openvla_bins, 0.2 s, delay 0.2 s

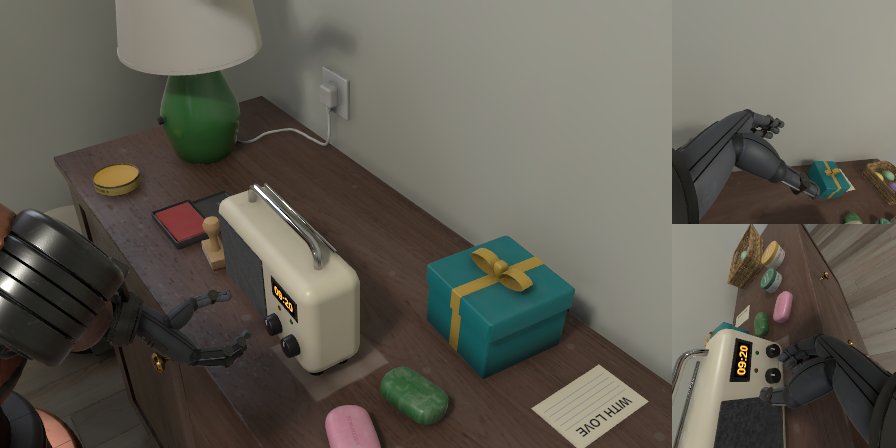R -129 117 885, 80 -33 50, 46 87 -16, 42, tips 13 12 105, 17 66 105, 4 67 105, -10 67 102. L -125 -346 958, 59 72 -37, -78 37 -51, 81, tips 13 10 103, 18 -89 104, 3 -89 105, -11 -90 102. Camera 700, -2 -81 -58

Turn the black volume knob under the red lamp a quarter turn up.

129 130 129 132 129 132 134 128 128 128 128 128 128 128 128 128 128 128 128 128 128 128 128 128 128 255 128 128 128 128 128 128 128 128 128 128 128 128
